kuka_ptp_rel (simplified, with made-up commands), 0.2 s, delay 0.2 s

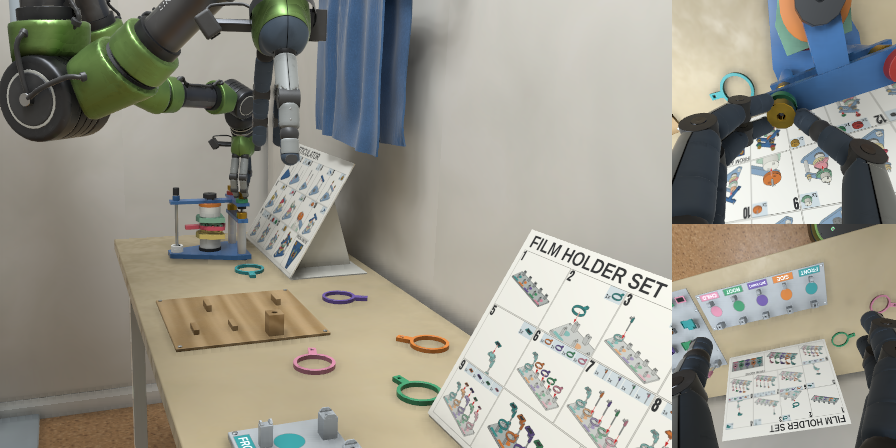R joints 38 -4 135 -35 -105 -138, 301 -470 401, 0 1 -100, 14 99 1, 126, tips 0 -75 146, 12 74 147, -12 74 147. L joints 33 15 71 -22 -55 -143, 504 532 167, -3 -4 -100, 47 88 -5, 16, tips 0 17 144, 12 -17 146, -12 -16 146. Torso joints 840. Base. Camera 87 -1195 481, 35 91 -22, 93 -35 3

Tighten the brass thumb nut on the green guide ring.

L: GRIP(1.0)
L: SET_thumb({thumb_x 0.0, thumb_y 4.4, thumb_z 2.1})
L: SET_index({index_x 0.0, index_y -3.9, index_z 1.9})
L: SET_middle({middle_x 0.0, middle_y -2.3, middle_z 1.0})
